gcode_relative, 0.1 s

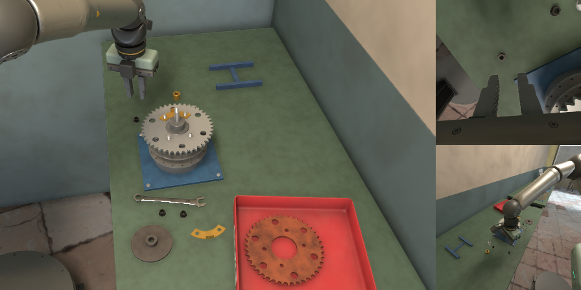R 496 159 104, 0 0 -100, 91 -41 0, 22. Camera 487 -669 777, 18 66 -73, 97 -22 4

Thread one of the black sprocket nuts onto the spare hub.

G91 G1 X-2.5 Y1.8 Z-17.0 A0.0 B0.2 C1.1 S22.3
